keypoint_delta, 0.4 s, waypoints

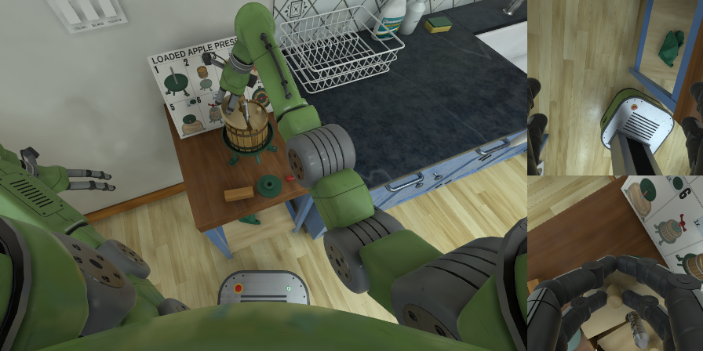R -117 517 518, -40 91 6, 14 0 99, 0, tips 18 -4 146, 18 8 146, -18 13 147, -18 -15 147. L -483 574 242, 4 99 15, 87 -10 48, 126, tips 18 74 147, 18 -74 147, -18 -74 147, -18 74 147. Base. Head 0 62. Camera 1564, 0 88 47, 100 0 0

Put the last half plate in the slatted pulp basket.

R515514500499500504499500504t500502499i500497499m500493498r500506498 L501500500 B500500500
